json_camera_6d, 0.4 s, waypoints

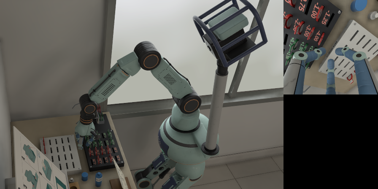R -291 246 1764, -19 80 56, -93 3 -36, 26, tips 0 -22 147, 18 11 146, -18 11 146. Base. Camera 1383, 12 -79 -60
{"arm": {"position": [-0.291, 0.246, 1.764], "rotation": [0.304, 0.593, -0.746, -0.934, 0.032, -0.355], "gripper": 0.026, "thumb": [0.000, -0.022, 0.147], "index": [0.018, 0.011, 0.146], "middle": [-0.018, 0.011, 0.146]}, "base": [0.000, 0.000, 0.000]}

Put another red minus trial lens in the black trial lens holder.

{"arm": {"position": [-0.451, 0.234, 1.748], "rotation": [0.295, 0.605, -0.740, -0.946, 0.073, -0.317], "gripper": 0.027, "thumb": [0.000, -0.021, 0.147], "index": [0.018, 0.011, 0.146], "middle": [-0.018, 0.011, 0.146]}, "base": [0.000, 0.000, 0.000]}
